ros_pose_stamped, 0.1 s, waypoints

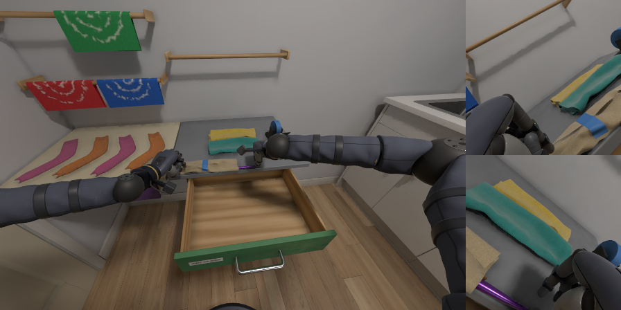R 626 -100 826, 17 2 -98, 98 10 17, 5, tips 16 33 124, 15 63 126, 6 43 74, -10 40 66, -21 39 60. L 576 190 849, 55 -23 -81, -79 18 -59, 0, tips 21 -44 80, 17 -46 124, 7 -43 75, -10 -40 66, -22 -39 60. Base. Head 0 39. Camera 136 0 1258, 78 0 -63, 0 -100 0
right_pose: {position: {x: 0.6263, y: -0.0997, z: 0.8260}, orientation: {x: 0.666, y: 0.741, z: 0.066, w: 0.056}}
right_gripper: {position: 0.0050}
right_thumb: {thumb_x: 0.0156, thumb_y: 0.0332, thumb_z: 0.1239}
right_index: {index_x: 0.0152, index_y: 0.0634, index_z: 0.1260}
right_middle: {middle_x: 0.0064, middle_y: 0.0430, middle_z: 0.0738}
right_ring: {ring_x: -0.0102, ring_y: 0.0402, ring_z: 0.0661}
right_little: {little_x: -0.0211, little_y: 0.0389, little_z: 0.0596}
left_pose: {position: {x: 0.5764, y: 0.1900, z: 0.8492}, orientation: {x: -0.582, y: 0.751, z: -0.271, w: 0.154}}
left_gripper: {position: 0.0000}
left_thumb: {thumb_x: 0.0209, thumb_y: -0.0438, thumb_z: 0.0804}
left_index: {index_x: 0.0174, index_y: -0.0464, index_z: 0.1240}
left_middle: {middle_x: 0.0065, middle_y: -0.0435, middle_z: 0.0745}
left_ring: {ring_x: -0.0099, ring_y: -0.0403, ring_z: 0.0658}
left_little: {little_x: -0.0222, little_y: -0.0390, little_z: 0.0598}
base: {forward: 0.0000, left: 0.0000, turn_left: 0.000}
head: {pan: -0.001, tilt: 0.681}

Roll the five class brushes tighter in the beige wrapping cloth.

right_pose: {position: {x: 0.6264, y: -0.0967, z: 0.8417}, orientation: {x: 0.658, y: 0.748, z: 0.067, w: 0.055}}
right_gripper: {position: 0.0056}
right_thumb: {thumb_x: 0.0146, thumb_y: 0.0312, thumb_z: 0.1239}
right_index: {index_x: 0.0150, index_y: 0.0630, index_z: 0.1259}
right_middle: {middle_x: 0.0063, middle_y: 0.0431, middle_z: 0.0739}
right_ring: {ring_x: -0.0103, ring_y: 0.0398, ring_z: 0.0658}
right_little: {little_x: -0.0208, little_y: 0.0388, little_z: 0.0595}
left_pose: {position: {x: 0.5760, y: 0.1903, z: 0.8488}, orientation: {x: -0.581, y: 0.750, z: -0.274, w: 0.158}}
left_thumb: {thumb_x: 0.0214, thumb_y: -0.0441, thumb_z: 0.0811}
left_index: {index_x: 0.0169, index_y: -0.0472, index_z: 0.1245}
left_middle: {middle_x: 0.0066, middle_y: -0.0435, middle_z: 0.0745}
left_ring: {ring_x: -0.0099, ring_y: -0.0403, ring_z: 0.0657}
left_little: {little_x: -0.0226, little_y: -0.0391, little_z: 0.0599}
base: {forward: -0.0005, left: 0.0000, turn_left: -0.001}
head: {pan: -0.013, tilt: 0.677}
